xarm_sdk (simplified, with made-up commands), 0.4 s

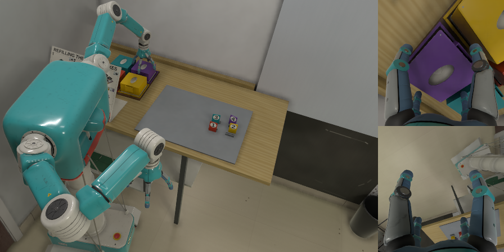R 416 -260 1136, 0 0 -100, -15 99 0, 126, tips 0 -73 124, 73 0 123, 0 73 123, -72 0 123. L 136 751 901, 0 -1 -100, -16 -99 1, 126, tips 0 74 123, 73 0 123, 0 -72 123, -73 0 123. Base. Camera 556 -847 2023, -4 71 -70, 98 15 9
right.set_servo_cartesian([416.5, -260.0, 1136.4, -179.9, -0.1, -171.4])
right.set_gripper_position(850)
right.move_thumb(0.0, -72.6, 123.6)
right.move_index(72.6, 0.0, 123.1)
right.move_middle(0.0, 73.0, 123.4)
right.move_ring(-72.3, 0.0, 123.2)
left.set_servo_cartesian([135.8, 750.6, 901.3, 179.3, -0.2, -9.3])
left.set_gripper_position(850)
left.move_thumb(0.0, 73.5, 123.0)
left.move_index(72.8, 0.0, 122.7)
left.move_middle(0.0, -72.2, 123.0)
left.move_ring(-72.9, 0.0, 122.9)
base.move(0.0, 0.0, 0.0)

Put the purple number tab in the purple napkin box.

right.set_servo_cartesian([416.3, -260.0, 1136.2, -180.0, -0.1, -171.4])
right.set_gripper_position(847)
right.move_thumb(0.0, -72.5, 123.6)
right.move_index(72.1, 0.0, 123.2)
right.move_middle(0.0, 72.5, 123.6)
right.move_ring(-72.0, 0.0, 123.4)
left.set_servo_cartesian([135.9, 750.3, 921.1, 179.2, -0.2, -9.4])
left.move_thumb(0.0, 73.7, 123.0)
left.move_index(73.3, 0.0, 122.8)
left.move_middle(0.0, -72.1, 123.1)
left.move_ring(-72.9, 0.0, 123.1)
base.move(0.1, 0.0, 0.0)
